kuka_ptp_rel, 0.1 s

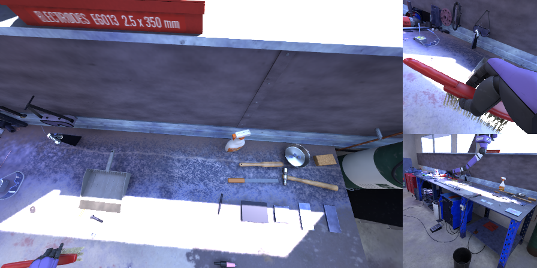R joints -119 38 43 73 -38 45, -78 620 1028, 2 44 -90, 97 22 13, 30, tips 15 20 122, 19 65 123, 4 64 122, -12 63 119, -28 93 103. Torso joints 498. Base. Head 5 69. Camera 256 4 1755, 36 3 -93, 8 -100 0

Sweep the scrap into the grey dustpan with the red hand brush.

PTP_REL {A1 0.00, A2 -0.02, A3 0.35, A4 0.25, A5 -0.10, A6 -0.40}
GRIP(14.6)
SET_torso({t1 -8.5})
